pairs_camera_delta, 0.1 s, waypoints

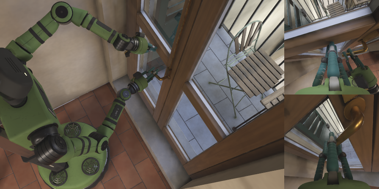R 71 -128 1492, 73 -57 38, 67 70 -24, 24. L 62 -239 1399, 68 -1 73, 55 67 -51, 3. Camera 2384, 4 -36 -93

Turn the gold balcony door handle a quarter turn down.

R: position x=+4 y=+15 z=+11 rotation rx=-10.8 ry=+5.7 rz=-2.8 grip=-24 | L: position x=+8 y=-5 z=+4 rotation rx=-0.1 ry=+0.0 rz=-0.2 grip=+4
